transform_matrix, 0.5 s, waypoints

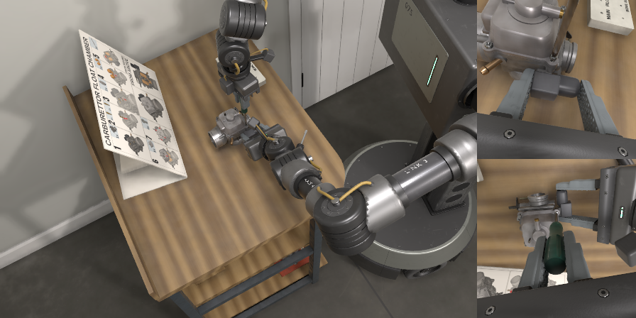R 536 -100 974, 1 0 -100, -37 93 -1, 18. L 523 -86 834, 20 -79 -58, -97 -24 0, 50. Base. Camera 623 654 1989, -3 -50 -86, -96 26 -12
right matrix: -0.930 -0.366 0.010 0.536 -0.366 0.930 -0.004 -0.100 -0.008 -0.008 -1.000 0.974; gripper: 0.018
left matrix: 0.138 -0.971 0.195 0.523 -0.560 -0.239 -0.793 -0.086 0.817 0.000 -0.577 0.834; gripper: 0.050
base: 0.000 0.000 0.000

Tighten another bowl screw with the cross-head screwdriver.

right matrix: -0.929 -0.369 0.004 0.536 -0.369 0.929 0.000 -0.100 -0.004 -0.001 -1.000 0.982; gripper: 0.008
left matrix: 0.132 -0.973 0.188 0.524 -0.554 -0.230 -0.800 -0.086 0.822 0.001 -0.569 0.834; gripper: 0.041
base: 0.000 0.000 -0.001
